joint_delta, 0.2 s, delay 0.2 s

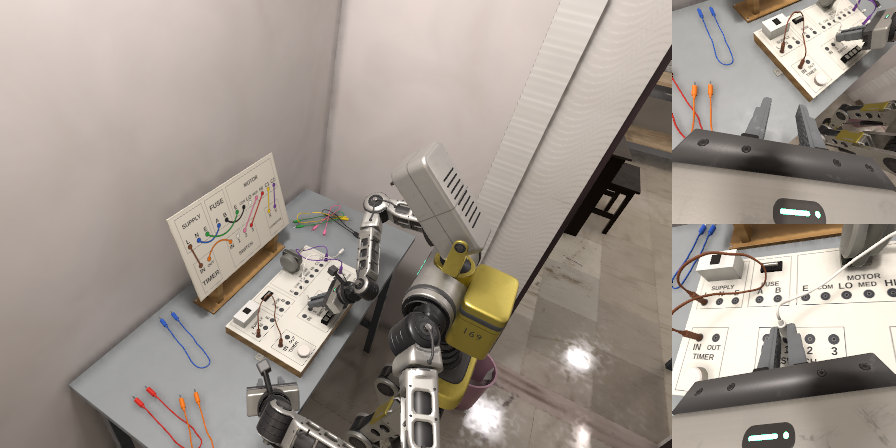R joints 81 6 -115 116 23 -87 112, 394 51 913, 73 15 -67, 21 -98 0, 11. L joints 110 122 -110 117 121 -64 -62, 308 399 1019, 48 -57 -66, -77 -64 0, 36. Torso joints 452. Base. Camera 10 828 1960, 32 -71 -63, -86 -49 12

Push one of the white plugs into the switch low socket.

R489498489492481503506489
